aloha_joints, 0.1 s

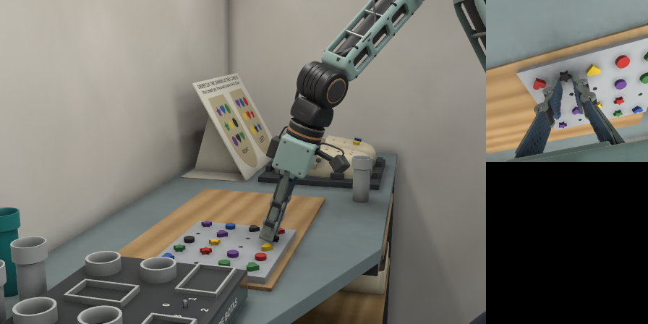R joints -10 23 24 113 -34 34 57, 501 216 46, 32 0 -95, 1 100 0, 20. Torso joints 234. Base. Camera 258 1241 401, 27 -94 -21, -96 -28 0
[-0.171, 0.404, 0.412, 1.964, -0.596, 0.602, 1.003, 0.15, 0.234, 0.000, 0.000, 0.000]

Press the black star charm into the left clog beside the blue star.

[-0.168, 0.400, 0.416, 1.963, -0.590, 0.607, 0.998, 0.07, 0.234, 0.000, 0.000, 0.000]
